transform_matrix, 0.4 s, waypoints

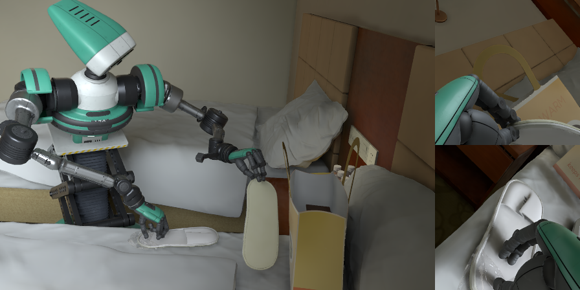R 499 75 19, -2 -3 -100, 36 93 -4, 25, tips 14 27 125, 23 67 126, 6 67 125, -10 40 66, -21 39 59. L 716 344 273, 79 19 -58, -56 -14 -82, 0, tips 14 -35 124, 23 -46 124, 6 -47 126, -10 -43 56, -22 -42 51. Camera 1709 -420 819, -81 49 -34, 50 86 5
right matrix: -0.931 0.365 -0.019 0.499 0.365 0.930 -0.035 0.075 0.005 -0.039 -0.999 0.019; gripper: 0.025; thumb: 0.014 0.027 0.125; index: 0.023 0.067 0.126; middle: 0.006 0.067 0.125; ring: -0.010 0.040 0.066; little: -0.021 0.039 0.059
left matrix: 0.240 -0.561 0.793 0.716 -0.971 -0.141 0.194 0.344 0.003 -0.816 -0.578 0.273; gripper: 0.000; thumb: 0.014 -0.035 0.124; index: 0.023 -0.046 0.124; middle: 0.006 -0.047 0.126; ring: -0.010 -0.043 0.056; little: -0.022 -0.042 0.051

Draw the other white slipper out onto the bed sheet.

right matrix: -0.931 0.365 -0.021 0.484 0.365 0.930 -0.036 0.043 0.006 -0.042 -0.999 0.019; index: 0.023 0.066 0.126; ring: -0.010 0.041 0.066; little: -0.021 0.039 0.060
left matrix: 0.239 -0.571 0.785 0.709 -0.971 -0.143 0.192 0.344 0.003 -0.808 -0.589 0.232; thumb: 0.020 -0.074 0.103; index: 0.017 -0.028 0.114; middle: 0.003 -0.027 0.112; ring: -0.010 -0.042 0.056; little: -0.021 -0.042 0.051
